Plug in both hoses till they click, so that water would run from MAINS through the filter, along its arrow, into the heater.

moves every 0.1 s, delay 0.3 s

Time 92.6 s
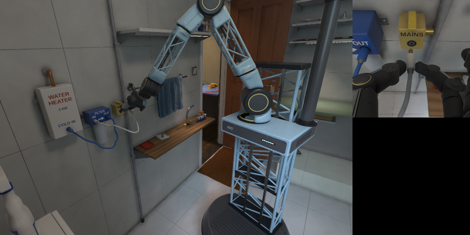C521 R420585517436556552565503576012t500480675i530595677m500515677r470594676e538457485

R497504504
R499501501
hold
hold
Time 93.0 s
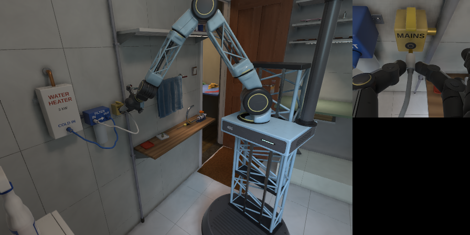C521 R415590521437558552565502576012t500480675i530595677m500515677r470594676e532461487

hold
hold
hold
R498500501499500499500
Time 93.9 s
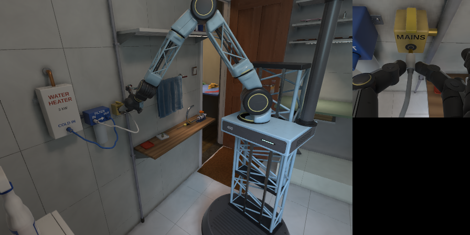C521 R414591522437559551565503576012t500480675i530595677m500515677r470594676e532462488

R495500504
R494499505
R493499507
R493500507
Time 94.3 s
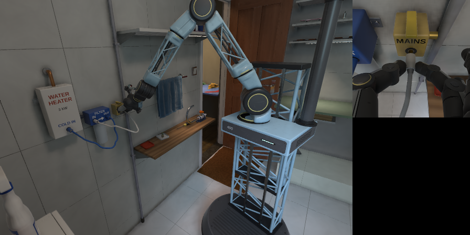C521 R412591524437558551565503576012t500480675i530595677m500515677r470594676e530462488

R493499508
R492499509
R491499510
R491499510
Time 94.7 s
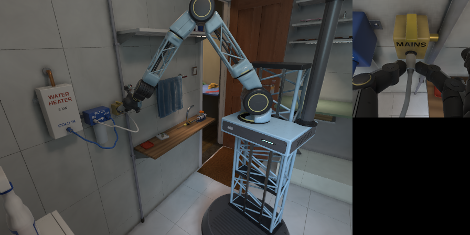C521 R411591524437559551565503576012t500480675i530595677m500515677r470594676e530463489

R493498509
hold
hold
R496499505
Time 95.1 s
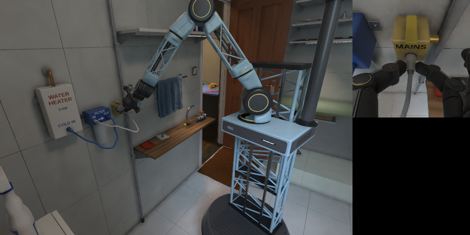C521 R410591525437559551564503576012t500480675i530595677m500515677r470594676e529463489

R499499502
R499499501
R500499501
hold
hold
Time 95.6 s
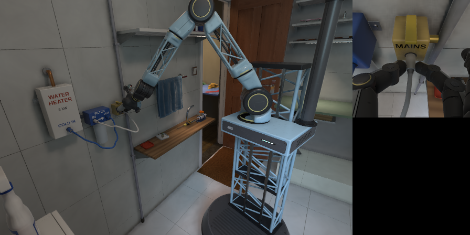C521 R410591525437559551565503576012t500480675i530595677m500515677r470594676e529463489

R500499500
R501499500
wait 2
Rt500509497m500485494
Rt500501500m500499500
Rt500499500m500501500
hold
R500500500t500499499m500500499
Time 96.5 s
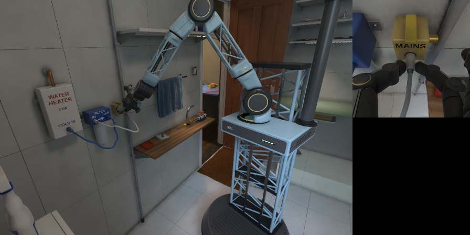C521 R411591525437558551565503576015t500478676i530595677m500517678r470594676e529463489

Rm500500499
Rt500495500i500502499m500505500r500502499
Rt500490500i500516491m500512500r500515492
Rt500488500i500517491m500514500r500517491
Rt500487500i500516490m500513500r500516490
Rt500492500i500515489r500515489
Rt500496500i500512490r500513490
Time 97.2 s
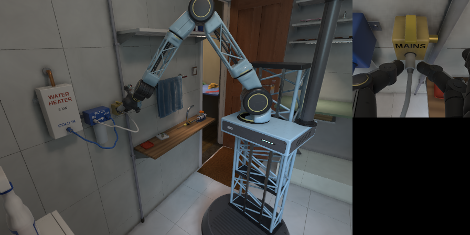C521 R411591525437558551565503576025t500473675i530599675m500522678r470598674e529463489

Ri500509492
Ri500505496r500505496
Ri500503498r500503498
hold
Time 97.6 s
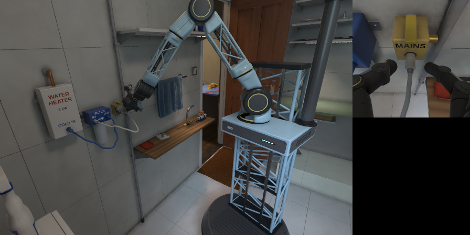C521 R411591525437558551565503576049t500462675i530619661m500535678r470619661e529463489

R501499499
R502497498
R503493497
R505488496
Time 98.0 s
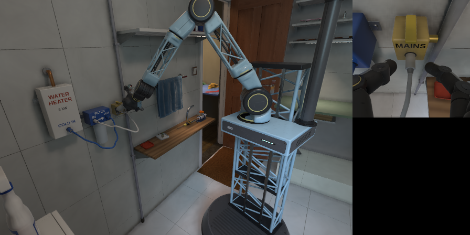C521 R411591525437558551565503576049t500462675i530625657m500535678r470625657e529463489

R508482493
R512476489
R515472480
R518469468
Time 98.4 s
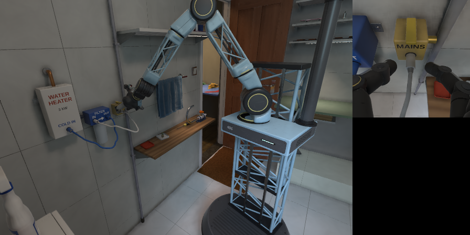C521 R412587524437558551565503576049t500462675i530625657m500535678r470625657e534460487

R517474462
R514481465
R510490473
R506494481
